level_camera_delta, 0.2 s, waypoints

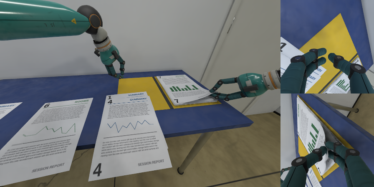R 346 245 360, -48 67 57, 45 74 -50, 0, tips 0 -9 147, 12 4 148, -12 5 148. L -100 193 451, 24 90 36, 48 -43 77, 3, tips 0 11 145, 12 -10 147, -12 -10 147. Base. Head 0 35. Camera 1036, 0 57 82, 100 0 0

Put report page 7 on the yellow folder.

R500500500501500500508t500494499i500509499m500509499 L500499500500499500501t500500500i500500500m500500500 B500500500
